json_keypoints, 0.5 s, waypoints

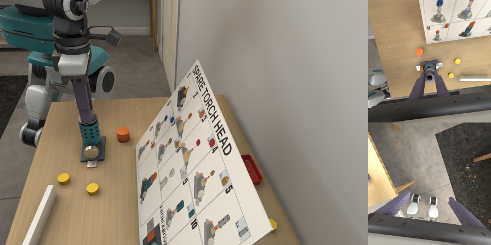R 439 -30 279, 0 0 -100, 0 -100 0, 128. L 438 459 126, 0 0 -100, 88 48 0, 28. Base. Camera 880 829 547, -75 -21 -63, -32 95 6
{"right": {"points": [438.7, -30.3, 399.0, 438.7, 43.9, 279.1, 438.7, -104.1, 278.9]}, "left": {"points": [437.4, 459.0, 246.1, 458.8, 470.1, 126.1, 416.6, 447.0, 126.1]}, "base": [0.0, 0.0, 0.000]}

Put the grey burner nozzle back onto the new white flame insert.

{"right": {"points": [439.8, -29.5, 398.1, 439.9, 44.4, 278.0, 440.0, -103.6, 278.1]}, "left": {"points": [437.9, 458.7, 228.1, 446.6, 463.4, 108.1, 428.8, 453.7, 108.1]}}
